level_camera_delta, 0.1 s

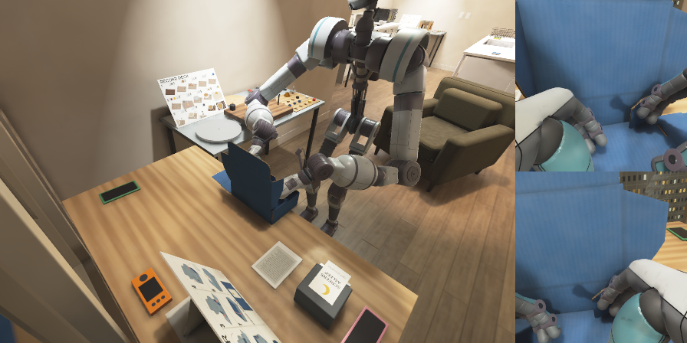R 7 700 807, 25 81 -53, -90 0 -43, 74, tips 21 10 153, 30 104 155, 6 105 154. L 77 722 750, -42 84 34, 68 4 73, 40, tips 21 -28 153, 29 -88 155, 6 -88 154. Base. Camera 751, 2 62 79, 100 -4 0

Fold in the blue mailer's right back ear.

R501488511502495500501t500500500i500502499m500500500 L499520500503500497513t500500500i500500500m496475506 B500500500
